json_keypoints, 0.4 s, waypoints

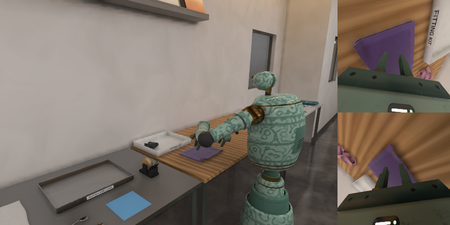R 375 61 92, 42 -15 -89, -81 38 -45, 30. L 468 246 90, 41 -15 -90, 81 -38 44, 30. Base. Camera -495 1449 706, 71 -67 -22, -69 -73 -1
{"right": {"points": [324.5, 78.8, 199.6, 395.5, 51.5, 103.6, 355.3, 70.3, 81.3]}, "left": {"points": [419.3, 264.0, 198.0, 488.8, 236.4, 100.9, 448.1, 255.5, 79.2]}, "base": [0.0, 0.0, 0.000]}

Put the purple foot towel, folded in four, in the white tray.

{"right": {"points": [347.9, 103.7, 222.9, 393.0, 62.5, 116.3, 356.6, 97.2, 100.6]}, "left": {"points": [488.2, 252.6, 220.3, 533.2, 211.4, 113.7, 496.8, 246.4, 97.9]}, "base": [0.0, -0.1, 0.000]}
